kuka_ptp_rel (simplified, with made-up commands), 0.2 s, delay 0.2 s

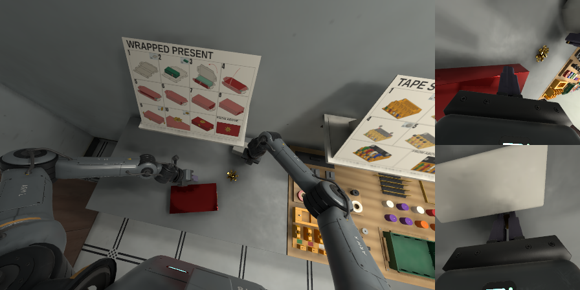R joints 50 13 -74 55 -69 -33 -52, 499 -103 39, 0 0 -100, -15 -99 0, 12. L joints 51 59 -104 113 -23 -18 -42, 321 160 88, 15 -48 -87, 26 -83 50, 0. Torso joints 581. Base. Camera 216 13 890, 37 9 -92, 24 -97 0

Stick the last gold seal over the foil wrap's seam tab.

R: PTP_REL {A1 0.03, A2 0.15, A3 0.05, A4 0.17, A5 -0.11, A6 0.01, A7 0.05}
R: GRIP(11.5)
